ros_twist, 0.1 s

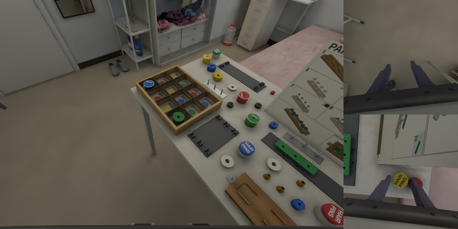R 231 -735 45, 16 10 -98, 55 -83 0, 62. L 473 629 93, 0 0 -100, 90 -43 0, 62. Base. Head 0 52. Camera 145 0 505, 62 0 -79, 0 -100 0

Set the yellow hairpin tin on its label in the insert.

right_twist: {linear: {x: 0.000, y: 0.000, z: 0.000}, angular: {x: 0.00, y: 0.00, z: 0.00}}
right_gripper: {position: 0.042}
left_twist: {linear: {x: 0.000, y: 0.000, z: 0.000}, angular: {x: 0.00, y: 0.00, z: 0.00}}
left_gripper: {position: 0.062}
cmd_vel: {linear: {x: 0.000, y: 0.000}, angular: {z: 0.00}}
head: {pan: 0.00, tilt: 0.00}
